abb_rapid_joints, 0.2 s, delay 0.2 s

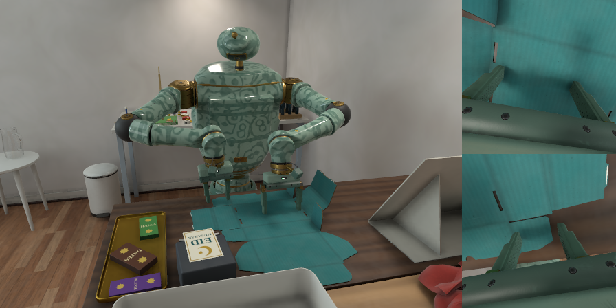R joints 88 43 -88 115 106 -100 103, 467 -156 24, 2 6 -100, 0 -100 -6, 58. L joints 97 15 -98 85 100 -90 100, 572 37 16, 19 0 -98, -1 -100 0, 106. Torso joints 206. Base. Camera 1383 -303 518, -92 19 -34, 21 98 0
T_ROB_R: MoveAbsJ [87.9,43.0,-87.6,114.7,106.2,-100.0,102.5], vmax, fine, tool0;
T_ROB_R: g_MoveTo 57.6;
T_ROB_L: MoveAbsJ [96.8,15.0,-98.3,84.9,99.7,-90.4,99.6], vmax, fine, tool0;
T_ROB_L: g_MoveTo 106.4;
Set_torso [206.2];
Set_base [0.0,0.0,0.0];

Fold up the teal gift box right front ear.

T_ROB_R: MoveAbsJ [87.7,42.9,-87.6,114.1,106.0,-99.8,102.0], vmax, fine, tool0;
T_ROB_L: MoveAbsJ [95.3,14.7,-98.6,83.8,98.4,-89.3,98.8], vmax, fine, tool0;
T_ROB_L: g_MoveTo 106.5;
Set_torso [204.9];
